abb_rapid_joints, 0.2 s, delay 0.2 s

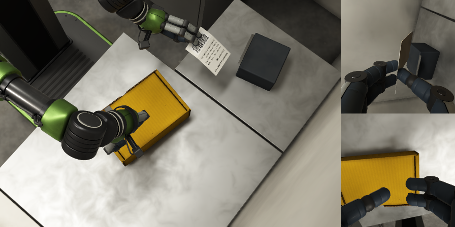R joints -7 10 85 40 -81 106, 541 -87 955, 2 3 -100, -18 -98 -3, 20, tips 0 -19 129, 12 18 131, -12 17 131. L joints -19 -18 96 -32 -52 52, 501 216 956, 92 34 -21, -21 -3 -98, 0, tips 0 6 144, 12 -7 147, -12 -7 146. Torso joints 808. Base. Camera 764 -189 2030, -16 19 -97, 76 65 1
T_ROB_R: MoveAbsJ [-7.4,10.0,84.7,39.7,-81.3,105.9], vmax, fine, tool0;
T_ROB_R: g_MoveTo 19.7;
T_ROB_R: Set_thumb [0.0,-18.9,129.4];
T_ROB_R: Set_index [11.5,18.2,130.6];
T_ROB_R: Set_middle [-11.5,17.5,130.6];
T_ROB_L: MoveAbsJ [-19.0,-18.5,96.1,-31.8,-51.9,52.4], vmax, fine, tool0;
T_ROB_L: g_MoveTo 0.0;
T_ROB_L: Set_thumb [0.0,6.1,144.5];
T_ROB_L: Set_index [11.5,-6.9,146.6];
T_ROB_L: Set_middle [-11.5,-7.2,145.9];
Set_torso [807.5];
Set_base [0.0,0.0,0.0];

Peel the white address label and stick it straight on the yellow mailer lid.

T_ROB_R: g_MoveTo 19.6;
T_ROB_R: Set_thumb [0.0,-19.0,129.6];
T_ROB_R: Set_index [11.5,18.5,130.7];
T_ROB_R: Set_middle [-11.5,16.9,130.2];
T_ROB_L: MoveAbsJ [-35.5,-16.5,94.5,-35.2,-57.0,60.9], vmax, fine, tool0;
T_ROB_L: Set_thumb [0.0,-0.7,141.2];
T_ROB_L: Set_index [11.5,-0.7,143.9];
T_ROB_L: Set_middle [-11.5,-2.1,143.7];
